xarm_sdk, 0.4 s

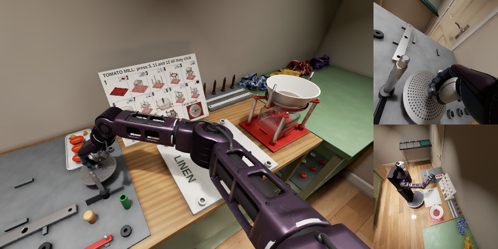R 525 184 68, 0 0 -100, 26 96 0, 2, tips 13 32 104, 21 49 106, 6 44 104, -8 34 48, -18 34 43. Base. Head -14 41. Camera 134 -21 530, 73 -18 -66, -24 -97 0
arm.set_servo_cartesian([524.8, 183.8, 68.2, 179.9, 0.1, 164.7])
arm.set_gripper_position(24)
arm.move_thumb(13.0, 31.7, 104.0)
arm.move_index(20.5, 48.9, 105.5)
arm.move_middle(5.6, 44.3, 104.5)
arm.move_ring(-8.1, 34.1, 48.1)
arm.move_little(-18.0, 34.1, 43.4)
base.move(0.0, 0.0, 0.0)
head.move(-14.0, 41.0)

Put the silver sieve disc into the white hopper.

arm.set_servo_cartesian([526.1, 177.0, 154.5, 179.9, 0.1, 163.7])
arm.set_gripper_position(0)
arm.move_thumb(13.9, 45.4, 99.1)
arm.move_index(17.6, 37.9, 101.5)
arm.move_middle(5.2, 40.4, 102.6)
arm.move_ring(-8.1, 34.2, 47.9)
arm.move_little(-18.1, 35.3, 42.3)
base.move(0.0, 0.2, 0.0)
